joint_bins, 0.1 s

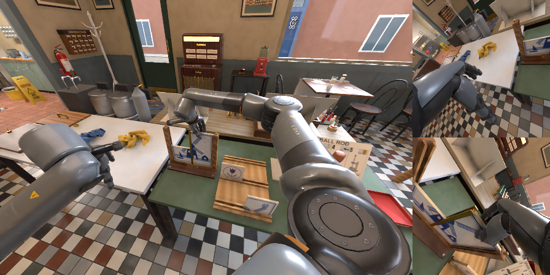R joints 78 64 -75 75 -123 86 -118, 650 -334 282, -22 -22 -95, 79 -61 -4, 6, tips 17 33 123, 24 57 125, 6 55 125, -13 52 121. L joints 51 44 -43 126 39 -102 69, 541 71 361, 0 0 -100, -100 0 0, 96, tips 17 13 122, 29 -106 123, 6 -107 125, -18 -107 121. Torso joints 678. Base. Head -32 38. Camera 124 -46 726, 67 -42 -61, -53 -85 0

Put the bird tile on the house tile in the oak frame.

129 128 128 128 128 129 127 38 128 125 128 129 131 128 128 133 128 127 133 128 128 128 128 128 128 128 128 255 128 128 128 128 128 128 128 128 128 128 128 128 128 128 128 128 128 128
